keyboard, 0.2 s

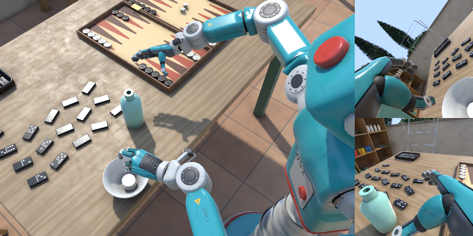R -83 628 609, -46 53 -71, -84 0 54, 63, tips 10 -25 70, 14 87 70, 2 88 71, -9 88 68, -20 83 55. L -100 612 311, -56 79 26, 71 61 -34, 45, tips 10 -3 82, 15 -59 83, 4 -58 82, -6 -26 44, -14 -26 39. Camera 772, 0 82 58, 100 0 0

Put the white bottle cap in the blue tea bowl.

esc
